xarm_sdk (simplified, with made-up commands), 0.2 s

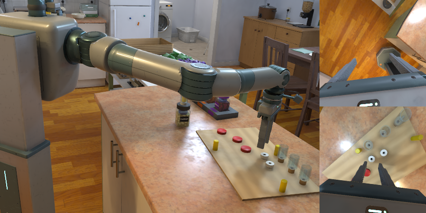R 258 -856 78, 0 1 -100, -99 16 0, 44. L 458 311 306, 0 0 -100, 0 -100 0, 128. Base. Camera -928 -935 668, 85 36 -39, 41 -91 5
right.set_servo_cartesian([258.3, -856.1, 77.7, -179.9, 0.5, -99.5])
right.set_gripper_position(292)
left.set_servo_cartesian([457.8, 310.9, 306.0, -180.0, 0.1, 0.0])
left.set_gripper_position(850)
base.move(0.0, 0.0, 0.0)

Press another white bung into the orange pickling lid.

right.set_servo_cartesian([214.9, -891.6, 54.5, -180.0, 0.1, -99.9])
left.set_servo_cartesian([457.8, 311.0, 305.7, -180.0, 0.1, 0.1])
